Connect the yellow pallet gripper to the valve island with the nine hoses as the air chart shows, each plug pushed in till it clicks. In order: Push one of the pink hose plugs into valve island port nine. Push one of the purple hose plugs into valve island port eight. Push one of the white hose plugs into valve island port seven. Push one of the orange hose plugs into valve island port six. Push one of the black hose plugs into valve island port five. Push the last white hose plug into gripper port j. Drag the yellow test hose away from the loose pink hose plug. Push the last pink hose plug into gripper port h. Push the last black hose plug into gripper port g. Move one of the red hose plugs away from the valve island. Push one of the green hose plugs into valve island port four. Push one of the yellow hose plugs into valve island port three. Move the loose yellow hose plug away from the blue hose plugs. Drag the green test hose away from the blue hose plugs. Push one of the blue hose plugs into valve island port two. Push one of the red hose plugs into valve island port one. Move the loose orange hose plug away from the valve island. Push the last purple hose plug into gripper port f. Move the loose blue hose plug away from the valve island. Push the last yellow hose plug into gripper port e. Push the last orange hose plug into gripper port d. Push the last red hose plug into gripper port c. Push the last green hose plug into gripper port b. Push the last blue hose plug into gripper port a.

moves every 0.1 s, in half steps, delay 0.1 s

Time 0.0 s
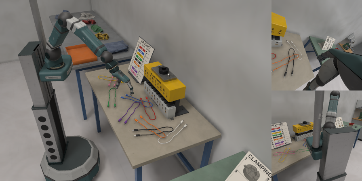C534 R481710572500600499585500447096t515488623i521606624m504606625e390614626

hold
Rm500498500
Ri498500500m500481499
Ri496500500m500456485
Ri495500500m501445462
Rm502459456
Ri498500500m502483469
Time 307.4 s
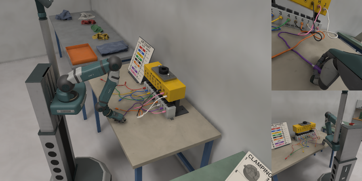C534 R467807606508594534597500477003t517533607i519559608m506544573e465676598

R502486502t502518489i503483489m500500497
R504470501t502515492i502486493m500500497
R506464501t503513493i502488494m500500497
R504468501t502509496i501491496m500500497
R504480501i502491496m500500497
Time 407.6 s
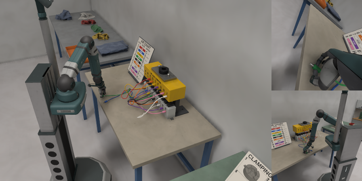C534 R424806686504597477520522596011t517528607i520563608m506545563e413662651

Rt500496500i498507500m500498507
Ri498504500m500499507
R500490500i498502500m500500505
R501472504i498501500m500500504
R499450506500500500500i499499500
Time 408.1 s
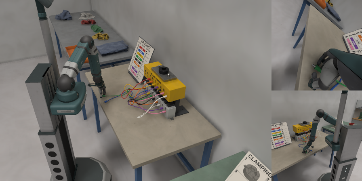C534 R424803687504597477520522596018t517524607i517571607m506543573e412660650

R499432506
R501436504497514509500i500499500
R506456501491540520500i500499500
R510478498485564531500
R510492498481580533500
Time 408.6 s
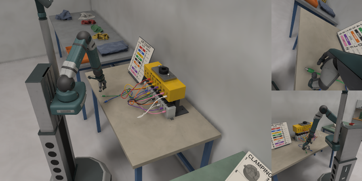C534 R424790687485595473541531586017t517524607i517569607m506543574e411650643

R510498496477586532500
R509500495474588528500
R509500495473590524500
R509500493473592518500
R507500493470592515500
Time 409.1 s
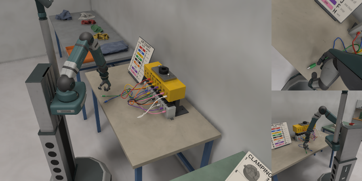C534 R424790687446582482576557532017t517524607i517569607m506543574e414653644

R503500491467590509500
R501498494462590506500
R499498494460588500500
R497498494457588495500
R495496495455586487500
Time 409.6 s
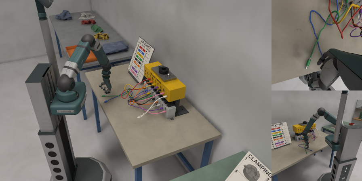C534 R425789685439578509560554442017t517524607i517569607m506543574e416659648

R495496497455578483500
R496496499455570481500
R496496499460558480500
R496498499471542482500
R498500498482524489500
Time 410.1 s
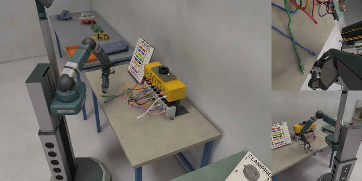C534 R425789685460591509519518404017t517524607i517569607m506543574e415667653

R500500500491510495500
hold
hold
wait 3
R502500498
hold
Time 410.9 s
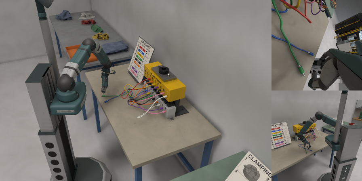C534 R425789685462592507515514402017t517524607i517569607m506543574e415668654

hold
hold
R503514504493496507500t500501500i500499500
R504532510486490514500t500504499i501496499m500500498
R504550514481486521500t500502499i500499500m500501500
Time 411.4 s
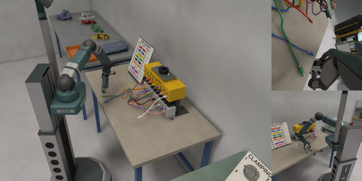C534 R425792685457590501518510402015t517525606i517568607m506543574e416675656

R502558516477486524500t500504499i500496499m500500498
R502554510481490519500t500499501i500501501m500500501
R501542506490494512500t500498501
R500522502497496507500
R500508498t500499500
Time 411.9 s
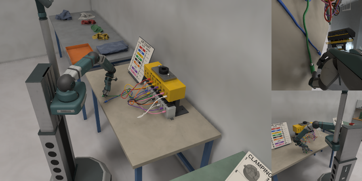C534 R425803687445582485526500403014t517526607i518567608m506543574e418698660

hold
hold
R502512500
R502522500
R500518500
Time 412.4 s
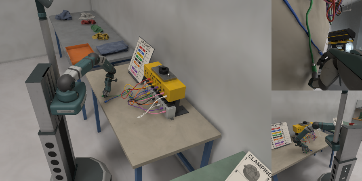C534 R425806687445582485526500403015t517526607i518568608m506543574e418701660

R500506500
hold
hold
Rt500505500i500495500
hold
Ri500495500
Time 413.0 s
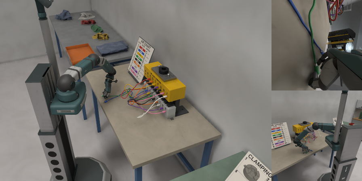C534 R425806687445582486526500403011t517528607i517565608m506543574e418701660

Ri501495500
Rt500502500i500495500
Ri500495500
Ri500499500
Rt501506496i501494496m500500499
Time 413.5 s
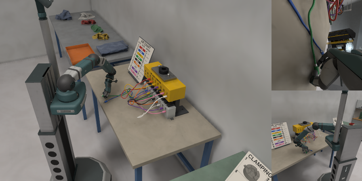C534 R425806687445582486526500403005t517531607i518559608m506543574e418701660

Rt502514492i503487492m500500497
Rt502517490i503485490
R500488500t501512494i501488494m500500497
R500466500t502513494i499487494m500500497
R500446500t502509496i500490496m500500497
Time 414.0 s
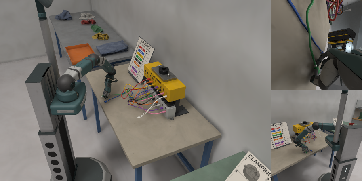C534 R425805687445582485526500403003t517533606i518559607m507544570e418698660

R500440498m500500497
R500454498t503508496m500500497
R500478500i502492495m500500497
R500494500
Rm500501497
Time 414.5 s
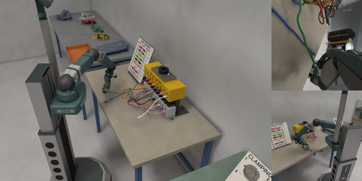C534 R425794687445582486526500403002t518534606i519558608m507544565e418690659

hold
hold
R512494500509494509500
R528486500519486517500
R546476499533476527500
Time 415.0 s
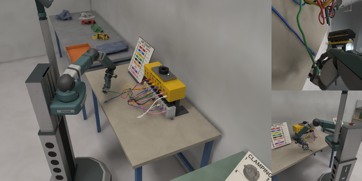C534 R426793687443581487527503404002t518534606i520558608m507545563e419689659

R560468497544464534500
R573452499553452538500t501509495i500490495
R581438500558440537500t502511494i501488493
R583426501560432533500t502514492i502487492
R581420502559426525500t502516491i503485491
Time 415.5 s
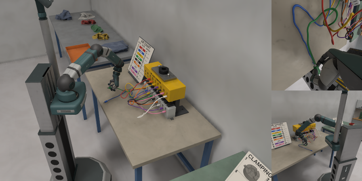C534 R444780687422562490553556436002t519534606i519558608m507545563e430673647

R578418504556422520500t502518490i503483489
R576422504551418512500t502520488i504482487
R574432505548416507500
R572440505543412501500t502521487i504480487
R569444503538410498500
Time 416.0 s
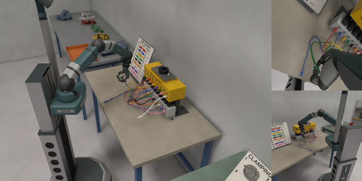C534 R465760687432563463562577515002t518534606i518557607m507545563e434662638

R567446502535408492500
R565450502530408487500
R565454500526408484500
R564458498523406478500
R562462496518408475500
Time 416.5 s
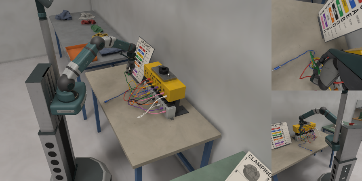C534 R483749687475579444532561572002t518534606i519557608m507545563e434656633

R562470494514408472500
R564482494511410466500
R564502494506412463500t502519489i504482488
R560522493502420463500t502518489m500501499
R554544498499442470500t502519489
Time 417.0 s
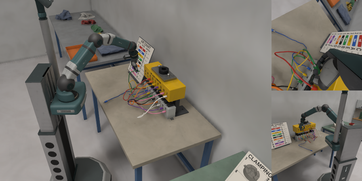C534 R502743686541583461479550584002t518534606i519557608m507545563e433649627

R547558503499464480500t503521487i505480486
R537560506498484490500
R526552508
R513532504m500500501
Rt502519488i504481487
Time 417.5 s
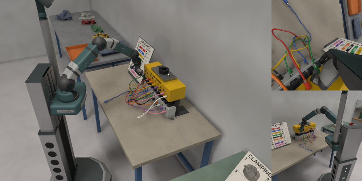C534 R515757688563574476463556574002t518534606i518557608m507546562e439657630

Rt501515491i503484490m500500499
Rt501511494i503488493
Rt501509495i502490494
Rt501509496
R498500500m500500501
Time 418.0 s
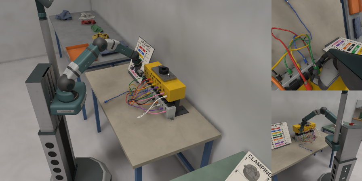C534 R515758688563574476463556574003t518534606i520557608m507546561e439657630

hold
hold
hold
R505500503504504497500
R509502505510508496500
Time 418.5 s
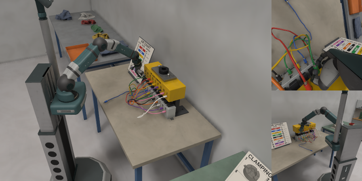C534 R515758688563574476463556574003t518534606i521557608m507546562e439657630

R511502506511510494500
R511502506509510495500
R511500506506506497500
R511500504
R510500502
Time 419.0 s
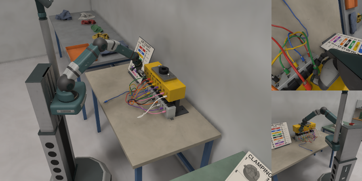C534 R518758690564573477471551581003t517534606i521557608m507546562e439658630

R509498503
R509496503
R509498503t503512494i500487492
Rt503514493i500485491
Rt503516491i501484489
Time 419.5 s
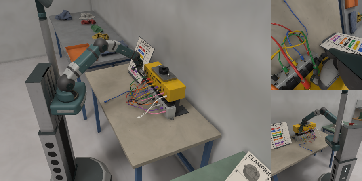C534 R520758690564573476471551581003t518534606i520557608m507546562e440659630

Rt504518490i503482488
Rt504520488i503480486
Rt504521487i504480485
R510494500t504521488
R515492504
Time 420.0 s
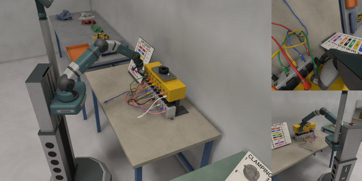C534 R520758690564573476471551581002t518534606i519557608m507546562e440660630

R521492505
R523492506
R526490508t500520488i504479486
R528490510
hold
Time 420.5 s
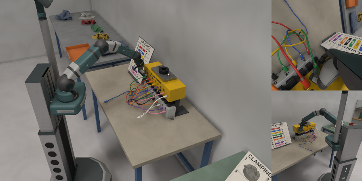C534 R522758691564573476470552580002t521535605i519558608m507546562e442662631

R524492508
R513494504
R508494501
R504496499
R502496498
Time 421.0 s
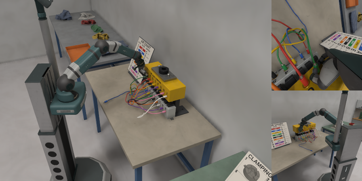C534 R522758691564573476471552580001t520535605i519558609m506546562e441661630

hold
R502496500
hold
hold
R500500500500500500500
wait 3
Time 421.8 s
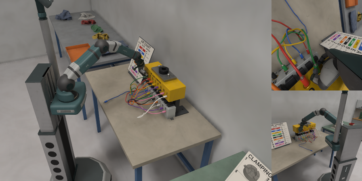C534 R522758691564573476471551581001t519535605i519558609m507546562e441661630

R500500500
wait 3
Rt501514492i503484490
R502498500t501504498i501495498
R502496502t500499500i500501500
R504496499t500496502i500503500
Rt499495501i499506499m500500501
R502498500t497488501i498513498m500499505
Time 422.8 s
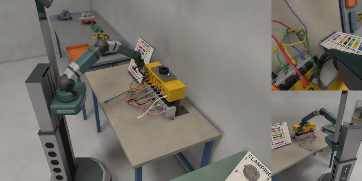C534 R522758691564573476471552581007t519531607i518562609m507546562e441661630

Rt498492499m500499506
Ri499505499m500499510
Rt500500499m500500507
Rt500501500m499501508
R498496500i500499500m499501507
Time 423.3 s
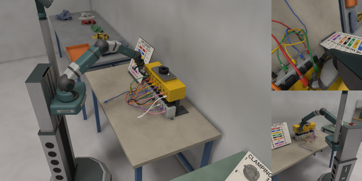C534 R522757691564573476471552581019t517523606i517571608m506544572e441661630

R486484504500498500500i500499500m500500506
R470468503m500500501
R450454494500496500500m500500498
R437446486501502504500m500499498
R434450482503524518500m500500498
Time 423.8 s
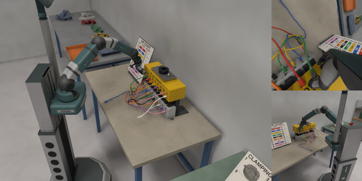C534 R513748690564574478469551581018t517524606i517570608m506544576e434651627

R436462482505550530500m500500498
R440478481504570538500
R442490481503584542500
R444506480498592541500
R444524480496594537500
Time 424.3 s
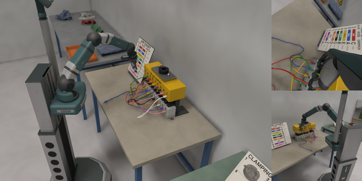C534 R495744684515588455510544589017t517524606i517570608m506544575e431646626

R446534478491594534500
R444536476488594530500
R443536474486596526500
R441538473481596521500
R441538471479594520500
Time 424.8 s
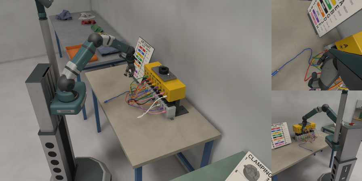C534 R477753678452579461561561550017t517524606i517570608m506544575e432649627

R439540471474594514500
R437546469469594511500
R435556470465594508500
R433572470462592504500
R431586470457590499500
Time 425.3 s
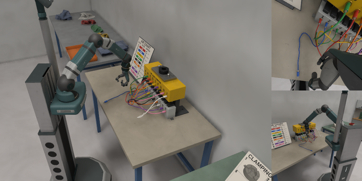C534 R461765672427567492567571479017t517524606i517570608m506544575e432650629

R427592471454586493500
R427586473452580489500
R432568476453568487500
R440548479457558484500
R455530485465542485500
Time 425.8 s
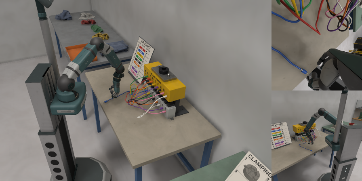C534 R443786665436575514533543416017t517524606i517570608m506544575e432660638

R468518491476528490500
R485508496487512496500
R496502499496504499500
hold
hold
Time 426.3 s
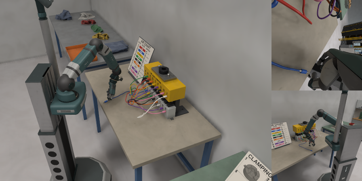C534 R438790664443582513519528406017t517524606i517570608m506544575e430664643

hold
hold
R502498500
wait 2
R500502500498500502500
R494512503491498507500
